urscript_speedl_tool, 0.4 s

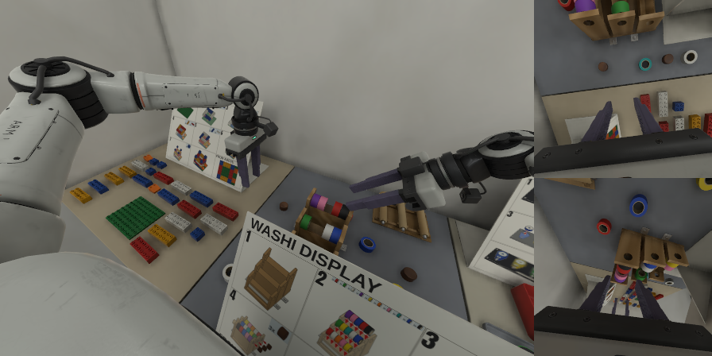R 231 336 333, -61 71 35, -44 6 -90, 58. L -52 366 449, 2 100 3, -52 4 -85, 50. Base. Camera 515, 0 63 77, 100 0 0

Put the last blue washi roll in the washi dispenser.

speedl(in_tool([0.244, 0.012, 0.015, -0.27, -0.02, -0.14]), a=5) # right
rq_move(140) # right
speedl(in_tool([0.000, 0.000, 0.000, 0.00, 0.00, 0.00]), a=5) # left
rq_move(156) # left
set_base([0.000, 0.000, 0.000])
